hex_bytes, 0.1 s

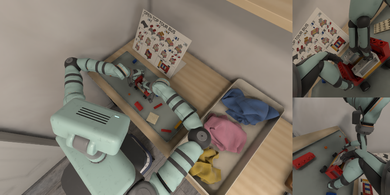R -28 791 378, 0 100 0, -68 0 74, 71, tips 13 -3 104, 20 81 105, 5 81 105. L -89 807 479, -1 100 0, -73 -1 -68, 62, tips 13 -2 105, 20 -77 106, 6 -77 105. Base. Camera 897, -4 92 39, 100 4 0

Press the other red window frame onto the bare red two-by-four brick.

8097EC7C98008008001F18008008008008008008008008007FE7FF7F78008008002CC8008127FF8007F07FD8007EF7FD800800800
